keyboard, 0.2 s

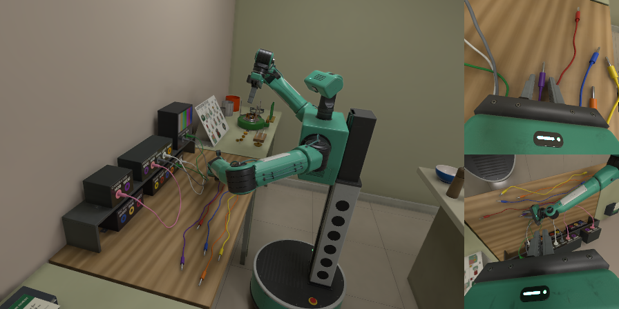R 114 332 1360, -23 93 -29, -24 -35 -91, 5. L 1 769 1368, 11 70 70, 99 0 -16, 28. Base. Camera 785, 3 42 91, 100 -8 0

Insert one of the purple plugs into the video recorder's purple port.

R> z2 L> x28
